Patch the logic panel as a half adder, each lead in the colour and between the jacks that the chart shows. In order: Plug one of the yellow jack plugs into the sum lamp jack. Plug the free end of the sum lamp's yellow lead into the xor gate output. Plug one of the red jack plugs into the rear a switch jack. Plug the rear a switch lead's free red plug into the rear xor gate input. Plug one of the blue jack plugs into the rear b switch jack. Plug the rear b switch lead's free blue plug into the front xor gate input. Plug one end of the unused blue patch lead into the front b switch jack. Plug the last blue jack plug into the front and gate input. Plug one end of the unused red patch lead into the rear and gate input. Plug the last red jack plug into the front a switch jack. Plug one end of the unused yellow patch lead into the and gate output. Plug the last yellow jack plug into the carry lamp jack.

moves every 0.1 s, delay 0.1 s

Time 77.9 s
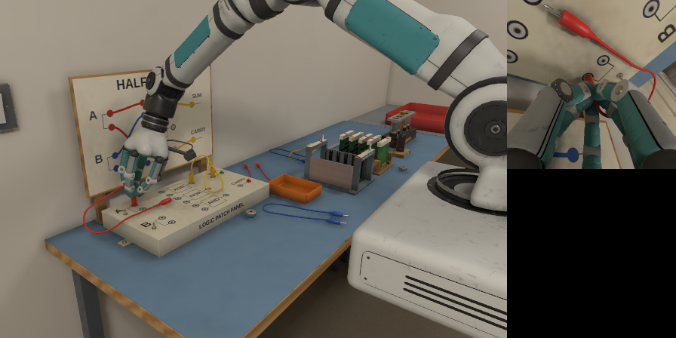C520 R436588454471593478423464447006t500492646i507500644m507510649r493511649l493500644e525477416

Rt500487499i509495501m506508501r494508501l491494501
hold
Rt500487498i510495501m506508500l490495502
Rt500481501i510496503m506508500r494508500l490496503
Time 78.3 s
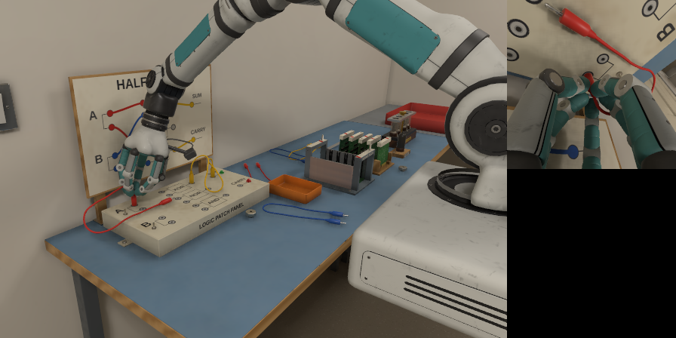C520 R436588454470593479423463447025t500480645i514496645m512517649r488517650l486495645e525477416

Rt500478501i507497502m506508499r494508499l493498502
Rt500477501m504505498
Rr498502498
Rt500493500
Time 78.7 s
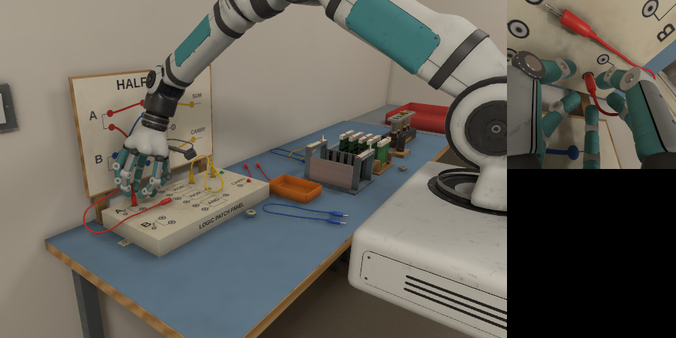C520 R436588454471593478423464447052t500455646i521493646m516523647r483524649l479493647e525477416

Rr500499498
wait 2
R501496500
R501492500
R502485500
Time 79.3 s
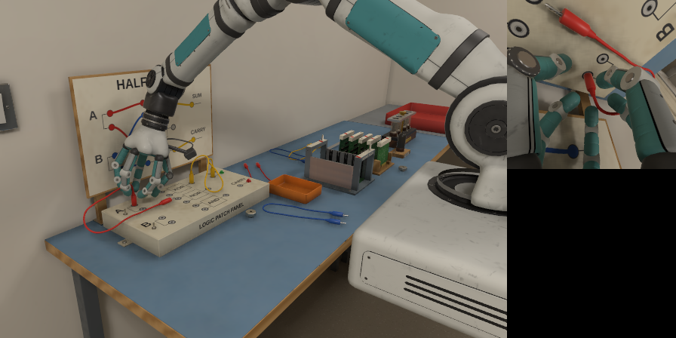C520 R436586454470593478423463447053t500453646i521493647m517523647r484523647l479493647e526476416

R503479499500500499500
R509474499503497497500
R515473499505493496500
R520479498506490494500
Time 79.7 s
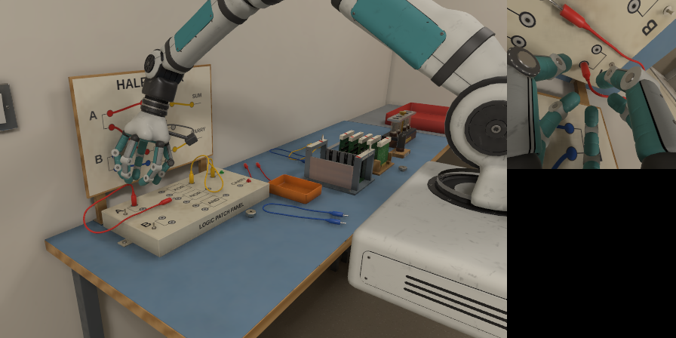C520 R439577454475595481425468442053t500453646i521493647m517523647r483523647l479493647e529470413

R523487498507488492500
R524496497508487492500
R522501498507489493500
R515505498504493495500
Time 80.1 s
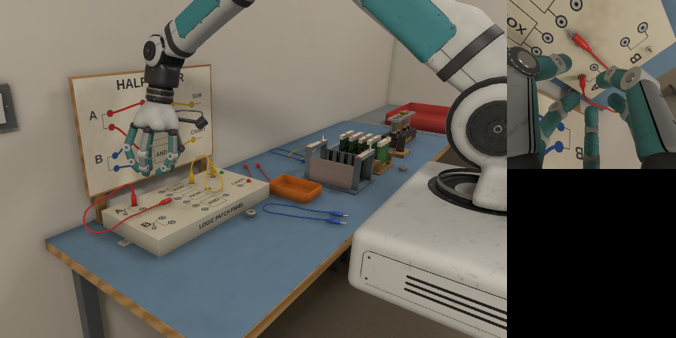C520 R448574453488598488433483427053t500453646i521493647m517523647r483523647l479493647e531466410

R508505499501496497500
hold
hold
R501499500
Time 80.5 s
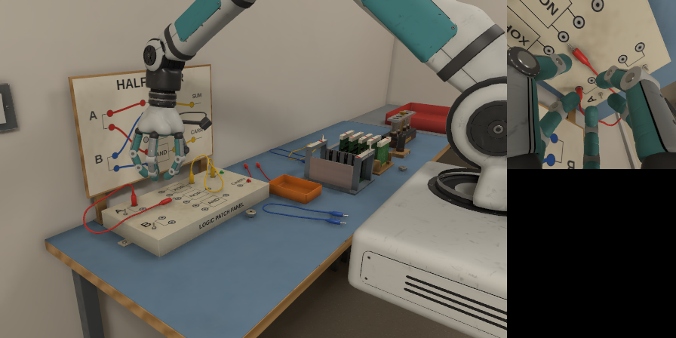C520 R450576453491599488436485425053t500453646i521493647m517523647r483523647l479493647e531466410

hold
R501501500
R501506500501499500500
R501513500501498500500
R501524499500497500500
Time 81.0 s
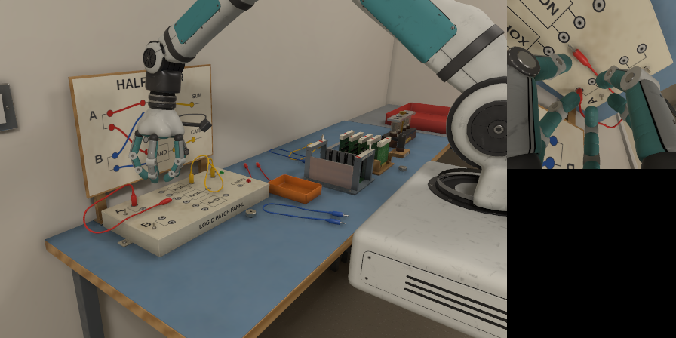C520 R450579453491599489437486424053t500453646i521493647m517523647r483523647l479493647e530467410

R500531498500496500500
R500528498500497501500
R500519498500498501500
R501511499
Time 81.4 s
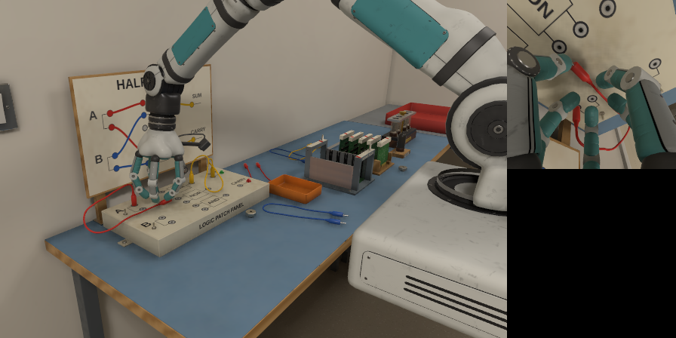C520 R450591452491599488440486421053t500453646i521493647m517523647r483523647l479493647e526472412

R500506499
R501502500
Rt500501501
hold
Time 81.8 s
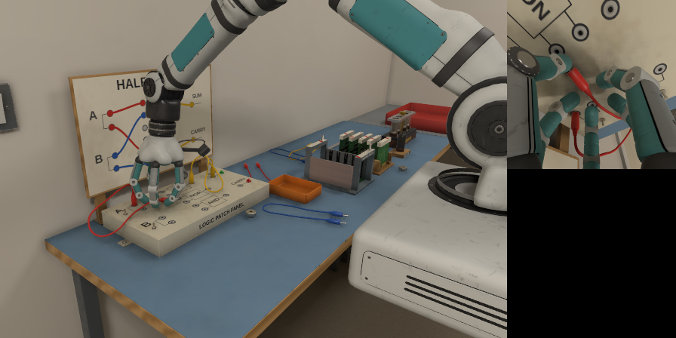C520 R449592452491599489440486421053t500453646i521493647m517523647r483523647l479493647e526473412

Rt500501501
hold
Ri491503500l509503500
Rt500500499
Rt500499499i491503500l509503500
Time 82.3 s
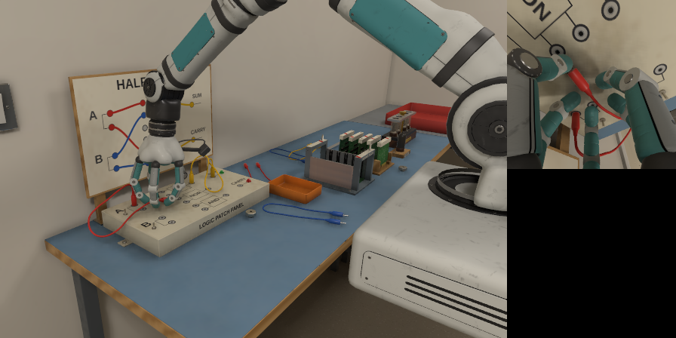C520 R450592452491599489440486421052t500454647i516495647m517523647r483523647l484495647e526473412

Ri490503498l510503498
Rt500498499
Rt500499500
Ri494502498l507502498
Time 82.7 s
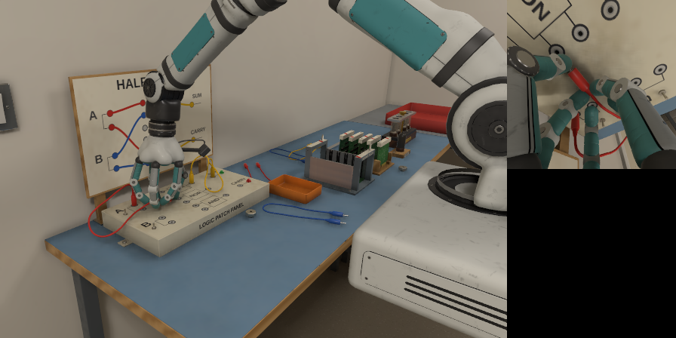C520 R449592452491599489440486421053t500453645i509497647m517523647r483523647l490497647e526473412

Rt500501502i491503497l510503496
Ri488504495l514504494
Rt500502502i485504492l516504491
Ri483503489l518504488
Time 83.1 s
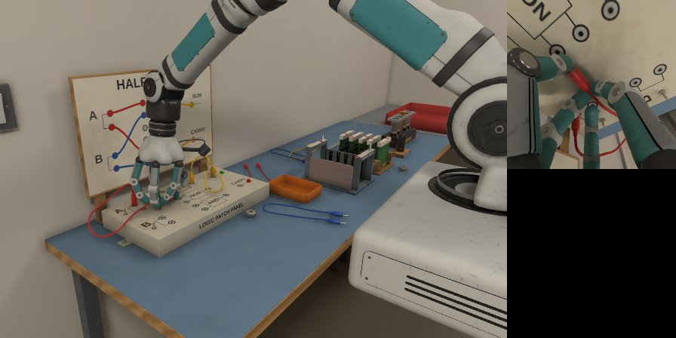C520 R450592452491599489440486421052t500455647i509499648m517523647r483523647l491499648e526473412

Ri484501490l517501489
hold
hold
R501499500
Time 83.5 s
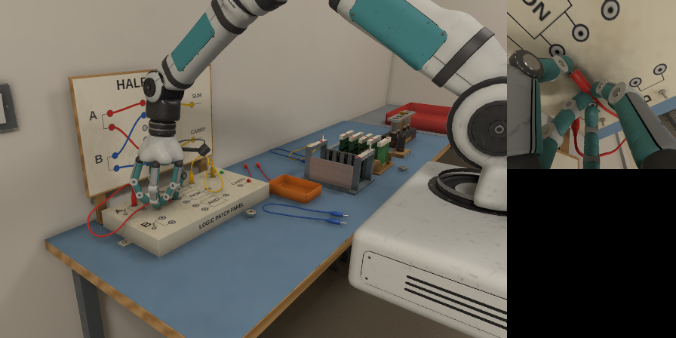C520 R450592452491599489440486421051t500455648i508500647m517523647r483523647l492500647e526473412

R501494500
R502488500
R502479501t500497498i496497496l505497496
R503474502t500498499i495495497l505496496
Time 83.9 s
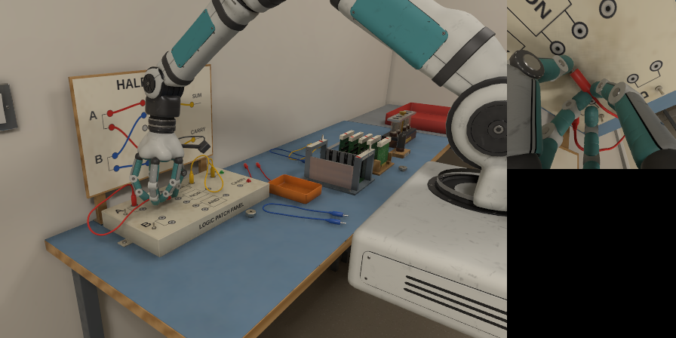C520 R450588452491599489440486421052t500455648i509499647m517523647r483523647l491499647e527471411

R503477502i494494496l506495496
R502483501i490497494l510497494
R501491500i488501492l513501492
R501496500i486505491l516505491
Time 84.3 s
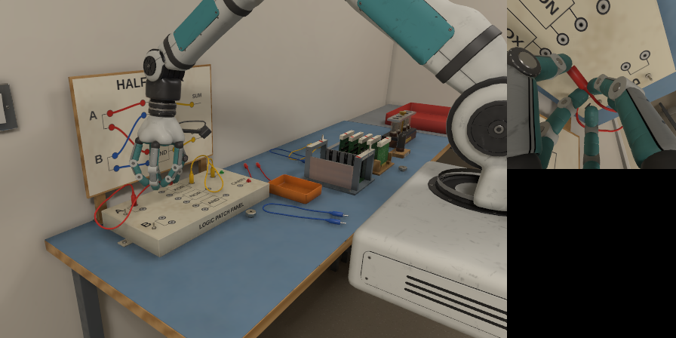C520 R450581452491599489440485421053t500453647i509494646m517523647r483523647l491494646e529468410

hold
hold
hold
Ri494502499l503502499
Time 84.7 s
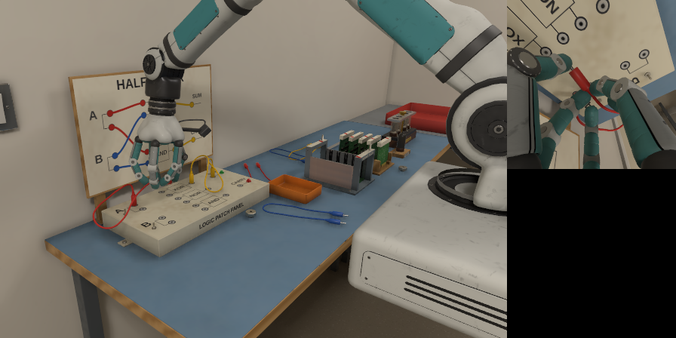C520 R450581452491599488440485421053t500453647i509497646m517523647r483523647l492497646e529468410

Rt500520500i483505488m494492501r506492501l513505491
Rt500513505i481506487l514505490
Rt500515503i483504487m494492500r506492500
Rt500517501i484501490m494492500r506492500l515500491
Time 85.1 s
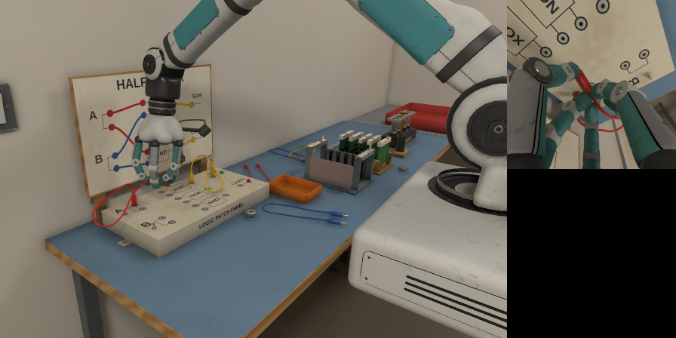C520 R450581452491599488440485421033t500467651i508501645m512516648r488516648l491501646e529468410

Rt500518499m494492499r506492499l515499491
Rt500518498m494492499r506492499
Rt500520495m495493498r505493498l516500490
Rt500524491
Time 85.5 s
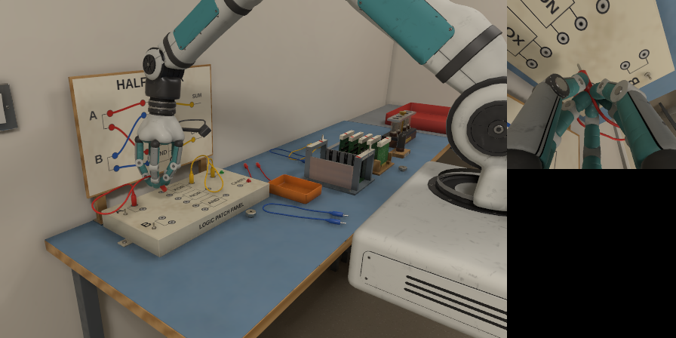C520 R450581452491599488440485421014t500483651i508500645m508512649r493512649l491500646e529468410

hold
hold
Rr503494497
Rr504492496l515501490
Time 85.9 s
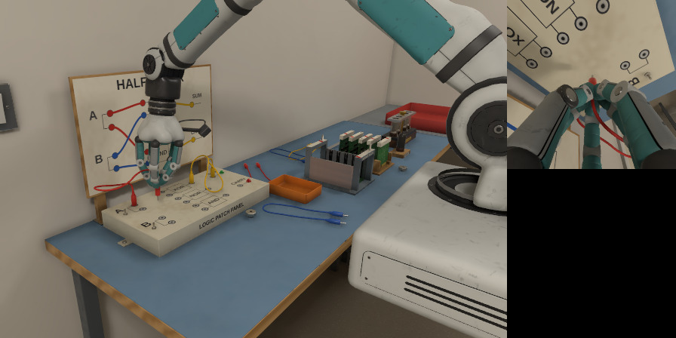C520 R450581452491599489440486421006t500495647i507501645m507513649r493511649l491501646e529468410

Rl515502490
Rl515503490
Rr504493496l514503490
hold
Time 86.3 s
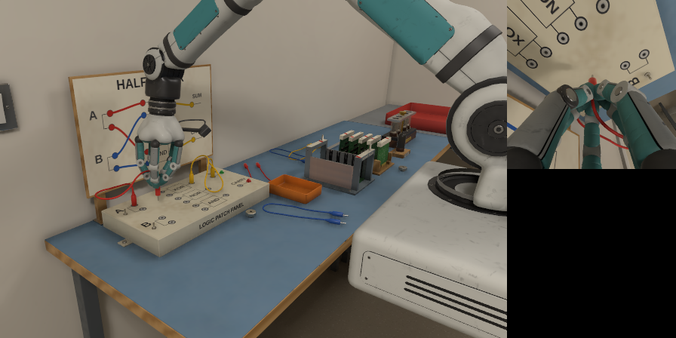C520 R450581452491599489440486421005t500495647i507501645m507513649r493510649l491501646e529468410

hold
R500498506501503500500
R500497513501506500500
R499497522502510500500
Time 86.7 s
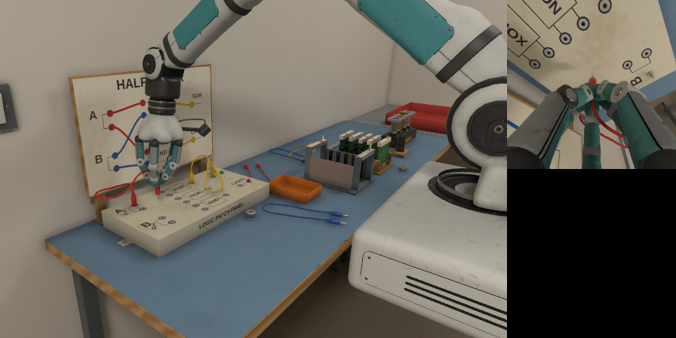C520 R450580455491599490437486424005t500495647i507501645m507513649r493511649l491501645e529468411

R498497529504513500500
R497496533505515501500
R497495532504515501500
R498496525503512501500
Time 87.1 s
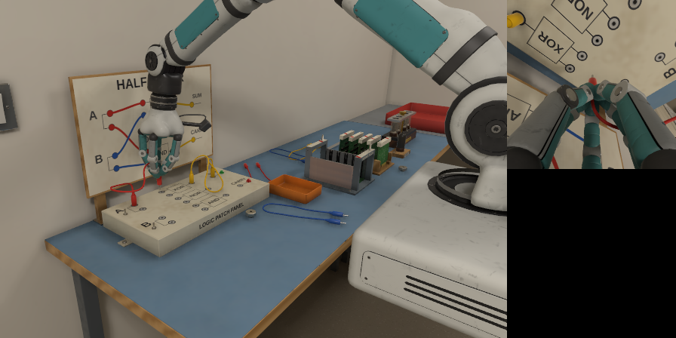C520 R448579468489599497423490438005t500495647i507501645m507513649r493511649l491501645e529472415

R500498517502508501500
R501498508502504501500
hold
hold
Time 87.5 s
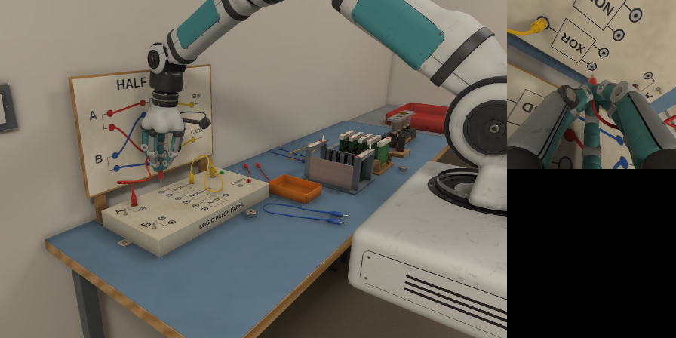C520 R447578473488599501418490443005t500495647i507501645m507513649r493511649l491501645e529473416

R501499500
hold
R502500500
R505504499
R508508499
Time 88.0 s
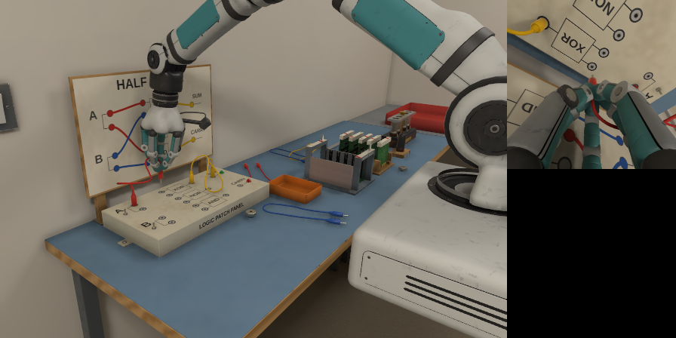C520 R448579473488599501418491443005t500495647i507501645m507513649r493511649l491501645e529473416

R506509500
R501507500
R499504500
hold
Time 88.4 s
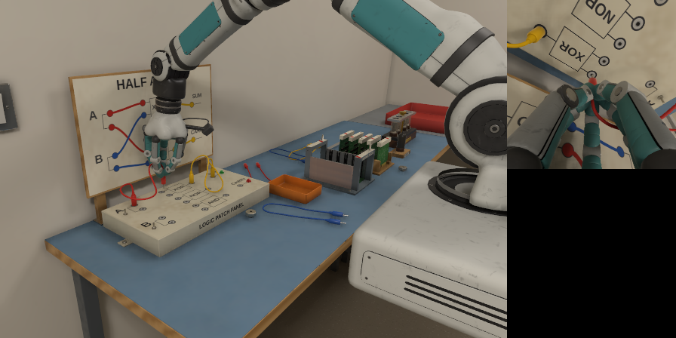C520 R449583473488599501418491443005t500495647i507501645m507513649r493511649l491501645e528474417

hold
hold
R501500501
R500501501
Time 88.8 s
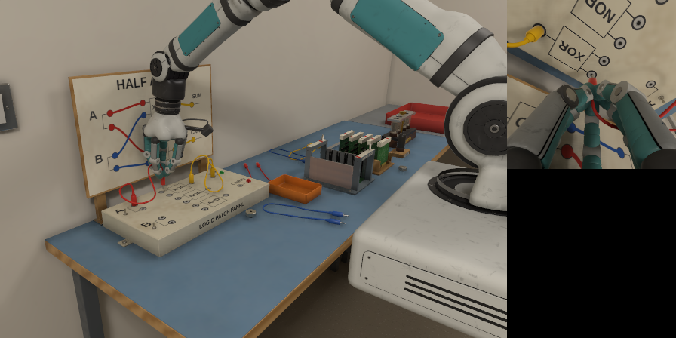C520 R448583473488599501418491443005t500495647i507501645m507513649r493511649l491501645e528474417

R499503501
R498503500
R498503500
R499503500
